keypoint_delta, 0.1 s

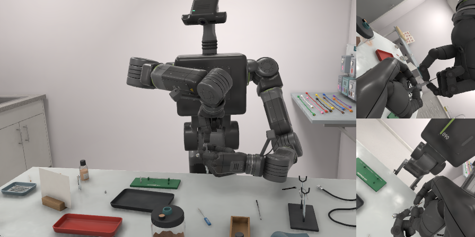R 69 310 940, -2 100 7, 1 -7 100, 0, tips 17 35 106, 19 55 109, 7 45 62, -10 43 56, -22 42 51. L 61 329 942, -69 -18 70, 71 0 70, 0, tips 17 -35 106, 19 -55 108, 7 -45 63, -10 -43 56, -22 -42 51. Base. Camera 502, -1 24 97, 100 4 0

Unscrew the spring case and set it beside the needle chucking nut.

R498501500498499495512499502t500497500i499502499m500500500r500500500l500500500 L500499500500501501500501501t502480488i505520482m500500500r500501501l501500500
